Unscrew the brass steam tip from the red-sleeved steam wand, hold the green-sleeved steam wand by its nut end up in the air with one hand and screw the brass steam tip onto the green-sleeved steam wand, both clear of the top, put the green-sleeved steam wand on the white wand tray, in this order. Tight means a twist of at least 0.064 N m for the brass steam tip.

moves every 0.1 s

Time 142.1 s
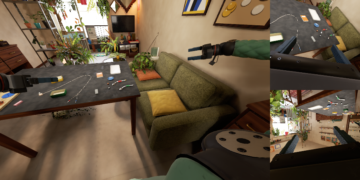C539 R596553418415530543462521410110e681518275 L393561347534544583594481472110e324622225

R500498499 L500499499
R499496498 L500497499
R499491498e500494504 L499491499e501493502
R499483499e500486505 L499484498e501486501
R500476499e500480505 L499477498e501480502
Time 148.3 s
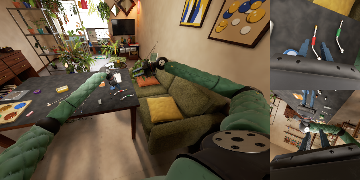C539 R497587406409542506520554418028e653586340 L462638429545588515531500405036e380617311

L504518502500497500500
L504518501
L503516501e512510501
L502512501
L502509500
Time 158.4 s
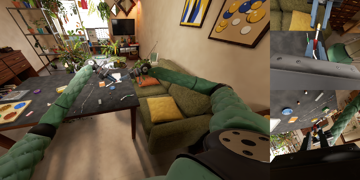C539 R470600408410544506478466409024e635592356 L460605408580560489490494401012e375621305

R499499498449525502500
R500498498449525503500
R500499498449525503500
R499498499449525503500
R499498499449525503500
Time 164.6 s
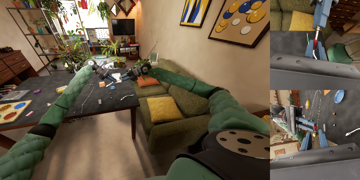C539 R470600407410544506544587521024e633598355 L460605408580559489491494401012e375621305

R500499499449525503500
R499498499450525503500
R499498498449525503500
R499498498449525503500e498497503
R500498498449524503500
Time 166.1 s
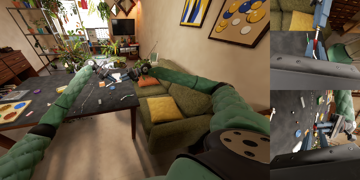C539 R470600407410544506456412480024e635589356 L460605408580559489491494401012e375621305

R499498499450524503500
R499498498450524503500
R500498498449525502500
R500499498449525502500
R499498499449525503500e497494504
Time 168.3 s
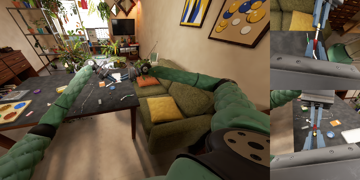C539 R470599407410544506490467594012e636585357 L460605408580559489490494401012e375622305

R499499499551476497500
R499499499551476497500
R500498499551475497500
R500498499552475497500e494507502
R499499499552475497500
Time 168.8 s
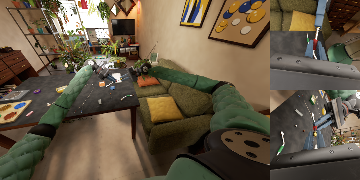C539 R470600407410544505458411518012e636588357 L460605408580559489491494401012e375621305

R499498499552476497500
R499498499552476497500
R499498499551476497500
R499498499551475497500
R499499499551475497500
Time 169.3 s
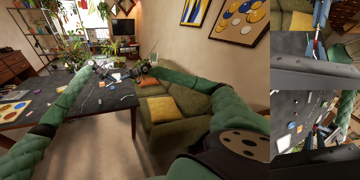C539 R470599408411544506467443425012e635592356 L460605408580559489491495401012e375621305

R499498499552475497500e495508501
R500499499551476498500
R500498499551475498500
R499498499551475497500
R499498499551476497500
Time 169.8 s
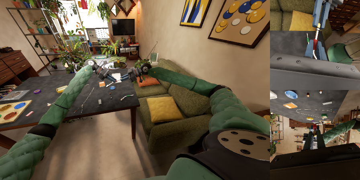C539 R471600408410544505511533406012e634595356 L460605408580559489491495401012e375622305

R499498499551476497500e496507501
R499498499552476497500
R499498499552475497500
R500498498551475498500
R500498499552475498500
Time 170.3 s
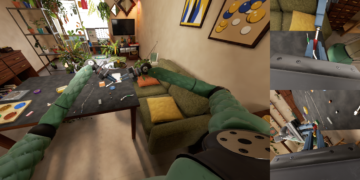C539 R471599408410544505543589483012e633598355 L460605408580559489490495401012e375621305

R499498499551476497500e495507501
R499498499551475497500
R499498498541480498500
R500499499520491499500
hold
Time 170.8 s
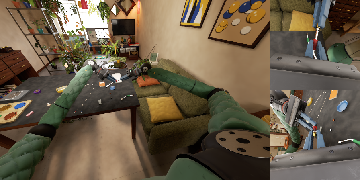C539 R471600407410544506538570560012e633600355 L460605408580559489490494401012e375622305

hold
hold
R499498499500501500512
hold
hold
R500499498500500500500
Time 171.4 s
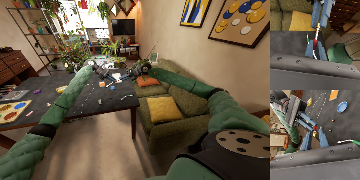C539 R471600408410544506539570560024e633600355 L460605408580559489491494401012e375622305

R500498498489505501500
R499498498469515502500
R499498499454523502500
R499499499449525503500e498497503
R500498499450525503500
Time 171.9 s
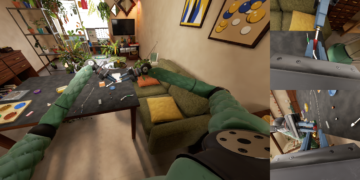C539 R471600408410544506543590489024e633598355 L460605408580559489491494401012e375622305

R500498498449525503500
R499498498450524503500
R499498498450524503500
R499498499449525503500
R499498499449525503500e499496503
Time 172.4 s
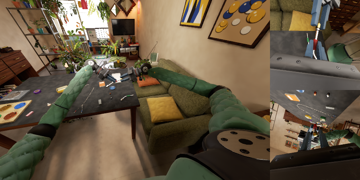C539 R470600408410544506513539409024e634596355 L460605408580559489491494401012e375622305

R500498498448526503500
R500498498449525503500
R500499498450525503500
R500498499449525503500
R499498499448525503500
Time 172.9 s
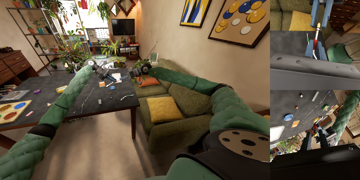C539 R471599408410544506470449419024e635592356 L460605408580559489491494401012e375622305

R499499499448525503500
R499499498450524502500e497495504
R500498498450524502500
R499497499450525503500
R499498499450525503500
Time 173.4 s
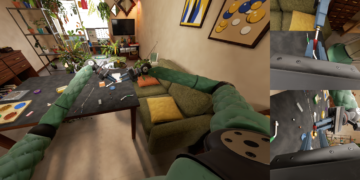C539 R470600408410544506457410510024e636589356 L460605408580559489491494401012e375622305

R500498498449525503500
R500498498449525503500
R499499498449525502500
R499499499448525502500
R500498499449525503500e497494504
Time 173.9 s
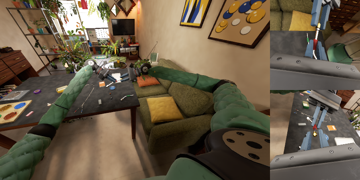C539 R470600408410544506487461591024e636586357 L460605408580559489491494401012e375622305

R500498499449525503500
R500497499461519502500
R499498498480510501500
hold
hold
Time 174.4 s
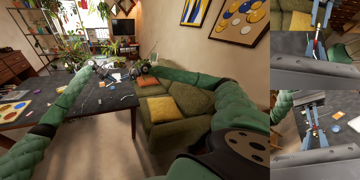C539 R471599408410544506509505599024e637583357 L460605408580559489491494401012e375621305

hold
R499499499500500500476
hold
hold
hold
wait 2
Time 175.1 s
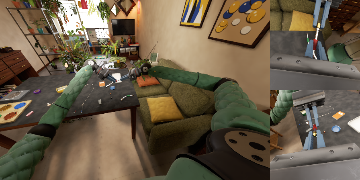C539 R471600408410544506509506599012e637583357 L460605408580559489491494401012e375622305

R500498498511494499500
R500498498531485498500
R499498498546478497500
R499498499551475497500
R500498499552474497500
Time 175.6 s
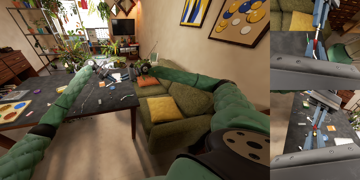C539 R471599408410544505477443579012e636586357 L460605408580559489491494401012e375622305

R500498499552475497500
R500498499551476497500e496508501
R500498498551476497500
R500498498550476497500
R500498499551475497500
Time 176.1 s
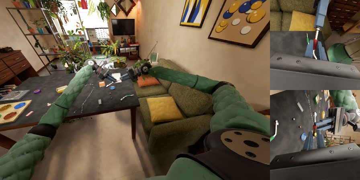C539 R471599407411544506455411487012e636589356 L460605408580559489490495401012e375622305

R500498499551475497500
R499498499552475498500
R499498499552475498500e495508501
R500498499551476497500
R500498498551476497500
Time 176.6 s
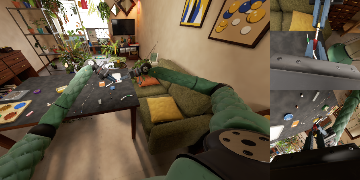C539 R471599407411544506478468408012e635592356 L460605408580559489490495401012e375622305

R500498498551476497500
R500498499552475497500
R500498499552475497500
R500499499551475497500
R500498499551475497500
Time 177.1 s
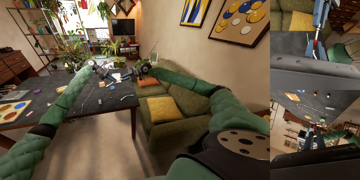C539 R471599407411544505523556421012e634596355 L460605408580559489490495401012e375621305

R500498499551475497500e496506501
R500498499552475498500
R500498499552475498500
R500498499551476497500
R500498499552476497500
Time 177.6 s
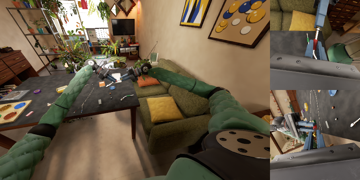C539 R471599407411544506545589513012e633598355 L460605408580559489491494401012e375621305

R500498499552475497500
R500498499540481498500e496505501
R500498499520491499500
hold
hold
R500498499500500500512
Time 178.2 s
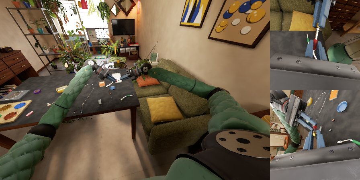C539 R471599407410544506539570560012e633599355 L460605408580559489491494401012e375622305

hold
hold
hold
R499498498497502500500
R499498498479510501500
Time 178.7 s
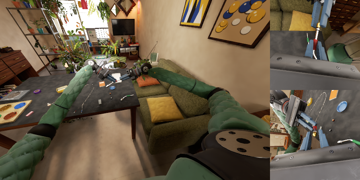C539 R471599408410544506539571558024e633599355 L460605408580559489491494401012e375621305

R499498498460520503500
R500499499451524503500
R500499499449525503500
R499498499449525503500
R499498498449525503500e498496503
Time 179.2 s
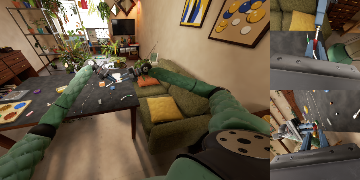C539 R471599408410544506540586469024e634598355 L460605408580559489491494401012e375621305

R499498498449525503500
R500498498449525503500
R500499498448525503500
R499498499449525503500
R499498499450525503500
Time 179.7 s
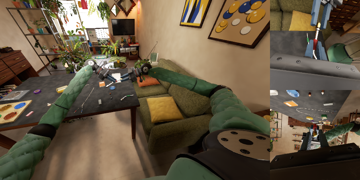C539 R471600408410544506504521402024e635595355 L460605408580559489491494401012e375622305

R500498499449525503500
R500498498448525503500e497495504
R499498498449525503500
R499498499450525502500
R499499499449524502500
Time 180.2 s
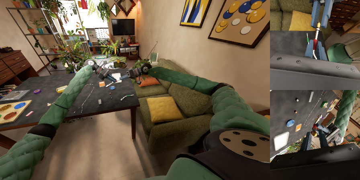C539 R471599408410544506463435434024e635591356 L460605408580559489491494401012e375621305

R500498499450524503500
R500498498450525503500
R499498498450525503500
R499498498449525503500e497495504
R500498499449525503500
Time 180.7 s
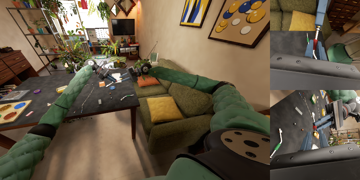C539 R471599407410544506460414530024e636588356 L460605408580559489491494401012e375621305

R500498499449525503500
R499499498449525503500
R499498498449525503500
R500498498449524502500
R500498499453522502500
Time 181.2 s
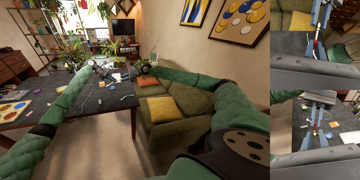C539 R471599407410544506496478597024e637584357 L460605408580559489491494401012e375621305

R499498499469515502500
hold
R499498498498501500500
hold
hold
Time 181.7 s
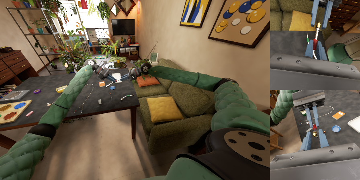C539 R471599408410544506509506599024e637583357 L460605408580559489491494401012e375621305

R500499499501500500476
hold
hold
R499498498
hold
hold
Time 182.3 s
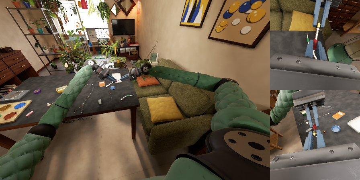C539 R471599408410544506509505599012e637583357 L460605408580559489491494401012e375621305

R499498498503498500500e496501503
R499498498520490499500
R499498499539481497500
R499498499548476497500
R499498499550476497500
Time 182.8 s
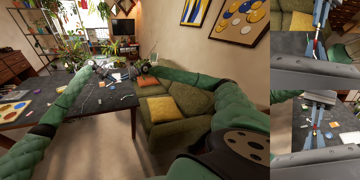C539 R471599408410544505486460591012e636585357 L460605408580559489491494401012e375622305

R500498498550476497500
R500498498549476497500
R499499499551476497500
R499499499551476497500e495509501
R499498499550476497500
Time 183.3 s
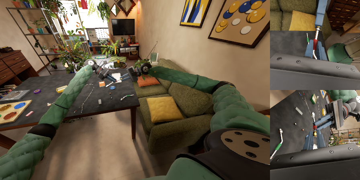C539 R471599408410544506457411511012e636589356 L460605408580559489490494401012e375621305

R500498498549476497500
R500498498550476498500
R499498499550476498500
R499498499549476497500e495507502
R499498499550476497500
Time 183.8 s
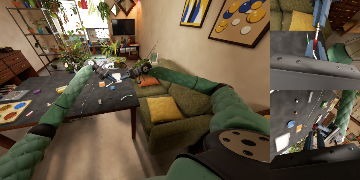C539 R471599408410544505469446422012e635592356 L460605408580559489490494401012e375621305

R500499498551476497500
R500499498550476498500
R500498499550476497500
R500498499549476497500
R499498499549476497500
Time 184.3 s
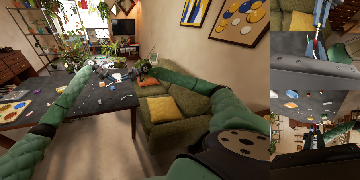C539 R471599407410544505511534406012e635595355 L460605408580559489490495401012e375621305

R499498499549476497500e496507501
R500498499551476497500
R500498499551476498500
R500498499551476498500
R501498499549476497500
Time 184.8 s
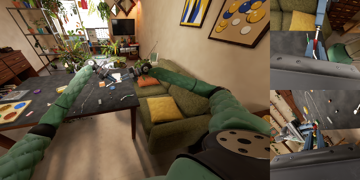C539 R471599407410544505542589480012e634598355 L460605408580560489491495401012e375621305

R501497499550476497500
R501497499546478498500e497505500
R501498498530486499500
R500498498511495499500
hold
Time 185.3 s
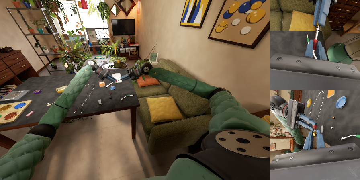C539 R472599407410544506541577548012e634599354 L460605408580559489491494401012e375622305

hold
R506495498 L492510505
R514491498 L487521511501499501500
R522487498 L491525515501494506500
R528484497 L501524517501490512500
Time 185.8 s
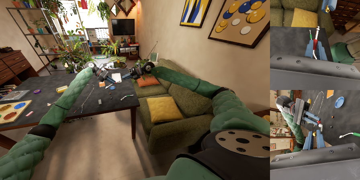C539 R477596407410544506541577548012e639596351 L456613412578562492494495400012e375622304

R533481496 L509526522501487515500
R535481496 L514530526501487515500
R531484497 L514531526501487514500e518495515
R526485498 L513531524502487514500e519497514
R518489498 L510535520502488514500
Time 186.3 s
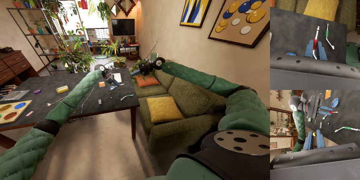C539 R494588406410544506541577548012e651586342 L462629426559580509518497402012e379619310

R511492498 L507536515502489513500
R504496498 L503533508501490511500
L499527503501491510500
L498521500
L499517499500498502500
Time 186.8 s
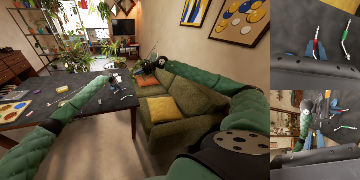C539 R497587406410544506541577548012e653584340 L464646430541589518533504406012e382619311

L499510499
hold
R500498499
hold
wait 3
L499498498
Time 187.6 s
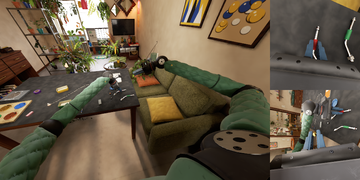C539 R497586406410544506541577548012e653584340 L464649430541589518533504406012e382620310

hold
hold
hold
L500498499500500500526
hold
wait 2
